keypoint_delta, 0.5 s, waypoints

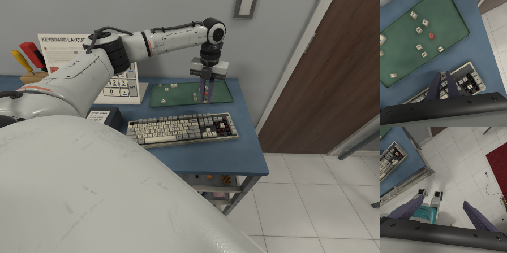R 311 71 -26, 0 100 0, 75 0 -66, 128. L 67 407 512, 0 100 0, 95 0 -32, 17. Base. Head 41 49. Camera 1336, 0 75 66, 100 0 0

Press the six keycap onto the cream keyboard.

R500500500 L551501435480501486521501512 B500500500
